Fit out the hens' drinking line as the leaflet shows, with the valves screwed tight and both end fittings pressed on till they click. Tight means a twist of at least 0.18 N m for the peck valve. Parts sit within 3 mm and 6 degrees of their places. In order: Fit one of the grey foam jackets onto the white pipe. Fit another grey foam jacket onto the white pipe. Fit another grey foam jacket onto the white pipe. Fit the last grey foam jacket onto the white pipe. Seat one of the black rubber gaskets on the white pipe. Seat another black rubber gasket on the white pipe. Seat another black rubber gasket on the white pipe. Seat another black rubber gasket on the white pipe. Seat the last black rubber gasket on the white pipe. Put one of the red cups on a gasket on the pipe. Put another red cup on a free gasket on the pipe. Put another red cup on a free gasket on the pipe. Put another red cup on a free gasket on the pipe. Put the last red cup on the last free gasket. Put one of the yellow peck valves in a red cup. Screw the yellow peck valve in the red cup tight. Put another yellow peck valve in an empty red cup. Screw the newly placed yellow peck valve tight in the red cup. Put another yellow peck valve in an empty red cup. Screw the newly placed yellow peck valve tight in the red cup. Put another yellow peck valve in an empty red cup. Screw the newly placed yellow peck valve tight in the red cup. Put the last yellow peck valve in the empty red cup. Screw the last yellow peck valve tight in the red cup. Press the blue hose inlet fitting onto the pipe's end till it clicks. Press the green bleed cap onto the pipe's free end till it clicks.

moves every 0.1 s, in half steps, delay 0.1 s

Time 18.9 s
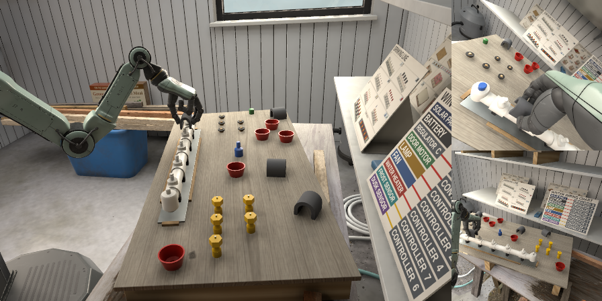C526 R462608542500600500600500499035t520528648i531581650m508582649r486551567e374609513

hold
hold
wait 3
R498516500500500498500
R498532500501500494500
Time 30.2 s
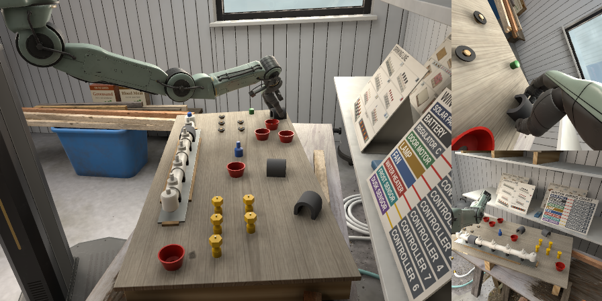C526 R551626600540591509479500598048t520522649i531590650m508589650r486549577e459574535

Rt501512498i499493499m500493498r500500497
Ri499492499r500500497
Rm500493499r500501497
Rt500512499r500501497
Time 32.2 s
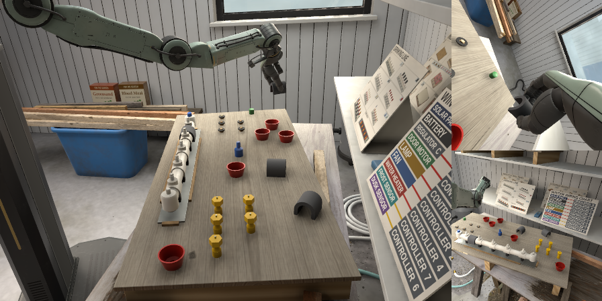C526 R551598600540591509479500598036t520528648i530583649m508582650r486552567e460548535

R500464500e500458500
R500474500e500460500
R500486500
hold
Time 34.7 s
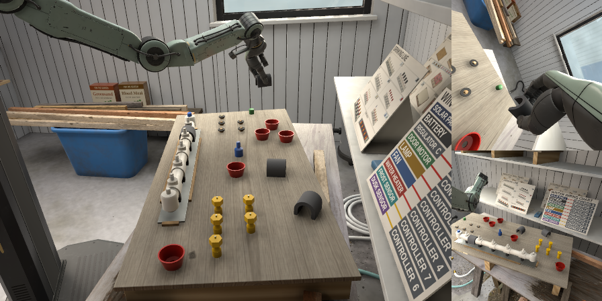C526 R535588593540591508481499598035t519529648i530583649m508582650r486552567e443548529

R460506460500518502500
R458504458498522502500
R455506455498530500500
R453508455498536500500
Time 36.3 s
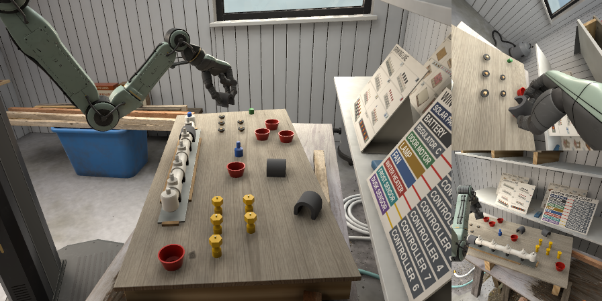C526 R496593553529592472570499571034t519529648i530583649m508582650r486552567e397589515

R457508455498536500500t500510499m500494498
R457508457498538500500
R457508457498538502500
R457506455498536502500
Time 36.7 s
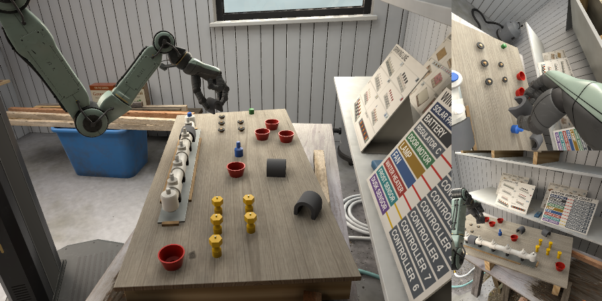C526 R486595543520592465587499549035t519529648i530583649m508582650r486552567e388592513

R457506455498536500500
R456508453498536500500
R454508451498536502500
R448514444498536502500
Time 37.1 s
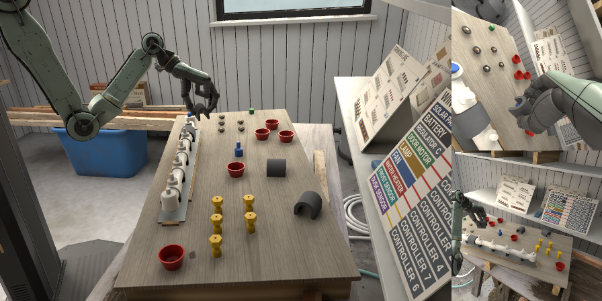C526 R476597533510592461597499524035t519529649i530583649m508582650r486552567e381594510

R440524436498532500500
R446536443498522500500
R465548463498512500500
R483542481
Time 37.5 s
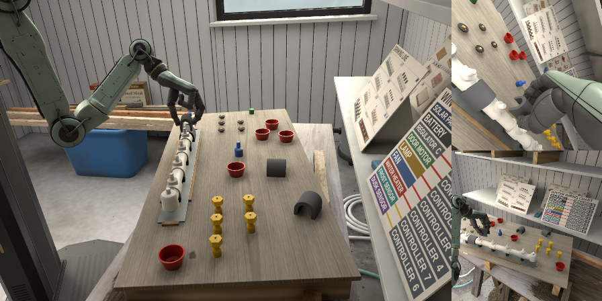C526 R463602520501592460600500502035t519529649i530583649m508582650r486552567e370596504

R495522495
hold
R500500500
hold
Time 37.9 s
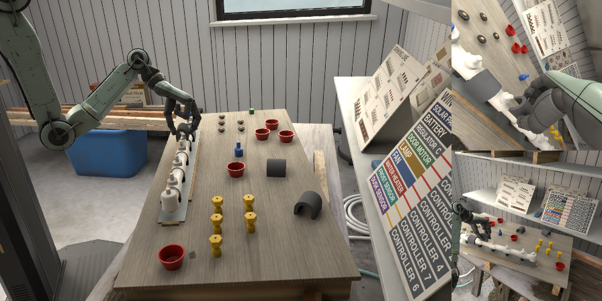C526 R461607518500591459600500500035t519529649i530583649m508582650r486552567e365596501

hold
R501504496
R503512493502502500500
R501518494504504499500
R500522498
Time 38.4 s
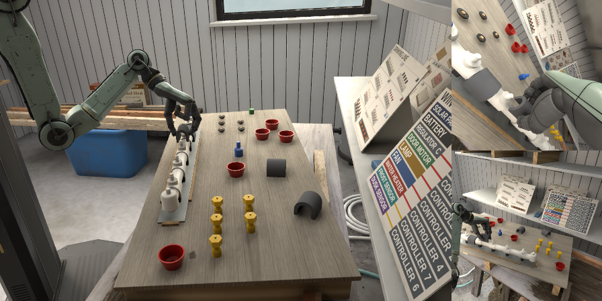C526 R461609517500592460600500499035t519529649i530583649m508582650r486552567e365596501

R500522500502502498500
R500520500
R500518500
R500520500t502511498i500497500
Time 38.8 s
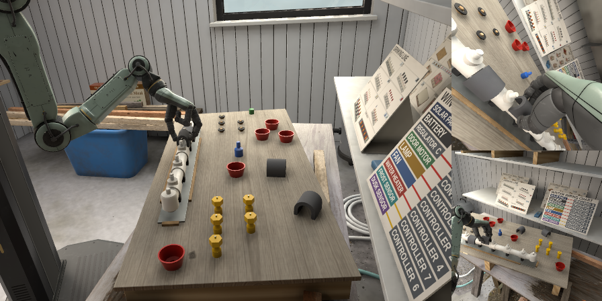C526 R461613517500592461600499497035t519529649i530582649m508582650r486552567e362596500

R500526500
R500532500
R500538500
R498540498i499494498
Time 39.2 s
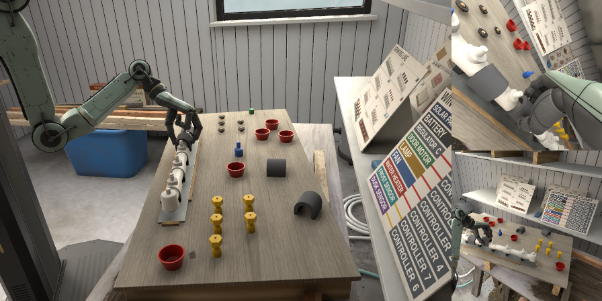C526 R462616517501592461600498497039t518525649i531584650m508583649r486552567e361596499

R498530498
R498510498
hold
hold
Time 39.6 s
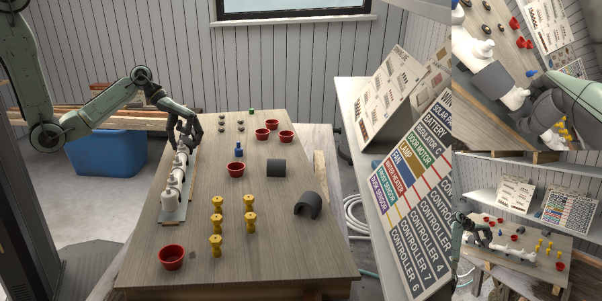C526 R462621517501592461600498497043t518523649i530586650m508585650r486552567e360596498

R498504498500498502500t501508499i500495500m500495499
R498500498500496502500t500501500i500499500m500499500
Rt500501500i500499500m500499500
Rt500501500i500500499m500499500
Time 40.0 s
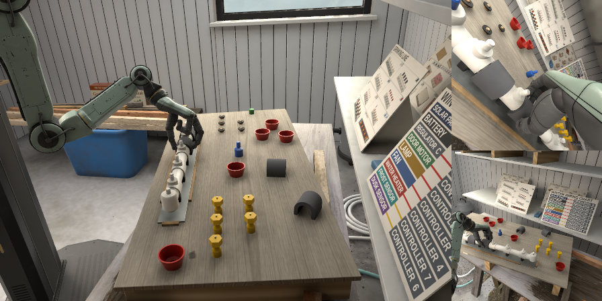C526 R462620517501592461600498499047t518521649i531588650m508587650r486552567e359596498

Rt500501500m500500499
Rt500501499i499500499
Rt500497500i499503500m500503500r500500501
Rt500495499i499507500m500508500r500498505
Rt501492499i500511500m500512500r500499506
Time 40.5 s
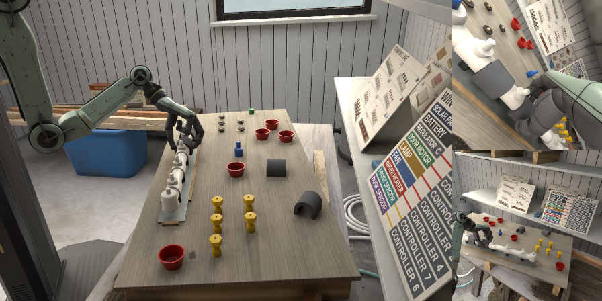C526 R461621517501592461600499499055t518518649i530592650m508591650r486552568e359596498

Rt501496500i501506500m500508500r500499506
Rt501499500m500502500r500499506
R500498500t501500500r500498505
R500484500t500497500i500503500m500503500r500498504
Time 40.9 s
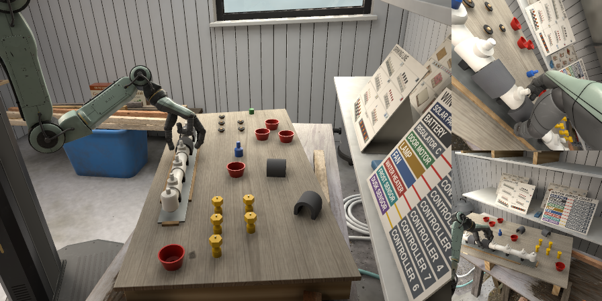C526 R461621517501592461600499499068t519513649i531600650m508600650r487550576e359596498

R500468500t500496500i500504500m500504500
R500460500
R502458500r500500501
R515450494500496500500
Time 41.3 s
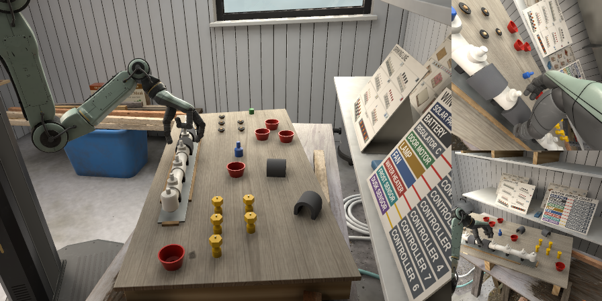C526 R461614517501592462600498499075t519509649i531603650m508603650r487548579e361596499

R530442487500490500500
R546454477502480502500
R559476472504472501500
R561490470504468501500
